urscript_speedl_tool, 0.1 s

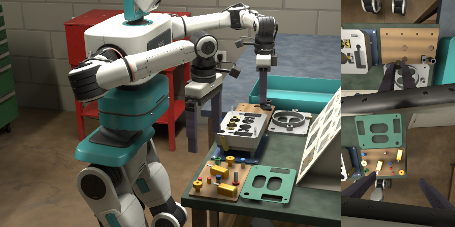R 69 625 1340, 0 100 0, -50 0 -87, 128. L 295 690 1788, 0 100 0, 17 0 99, 18. Base. Camera 794, -1 38 92, 100 4 0

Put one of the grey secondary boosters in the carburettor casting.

speedl(in_tool([0.000, 0.000, 0.000, 0.00, 0.00, 0.00]), a=5) # right
rq_move(0) # right
speedl(in_tool([0.055, -0.106, -0.064, -0.01, -0.01, -1.68]), a=5) # left
rq_move(255) # left
set_base([0.000, 0.000, 0.00])
